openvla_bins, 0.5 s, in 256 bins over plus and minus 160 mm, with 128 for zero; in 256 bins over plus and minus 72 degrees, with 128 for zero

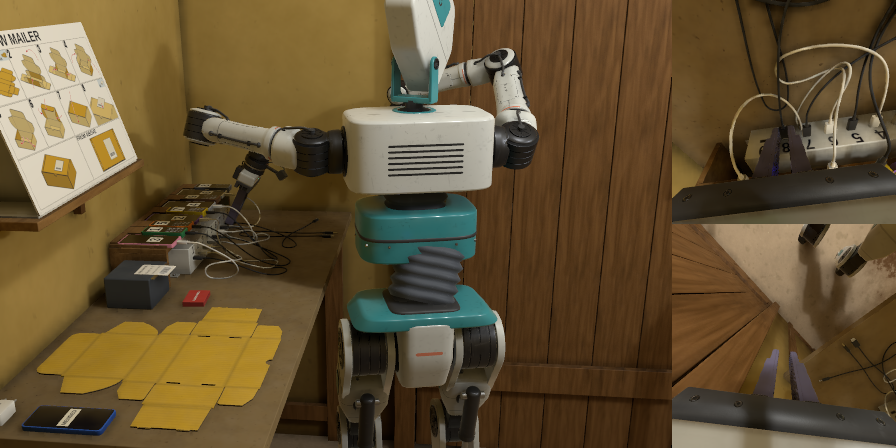R 158 -143 2232, -8 89 45, -85 18 -50, 20. L -308 -15 2199, -42 85 33, -13 30 -94, 15. Base. Camera 703, -2 -95 -31

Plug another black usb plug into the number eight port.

128 128 128 128 128 128 39 121 128 128 128 127 130 0 128 128 128
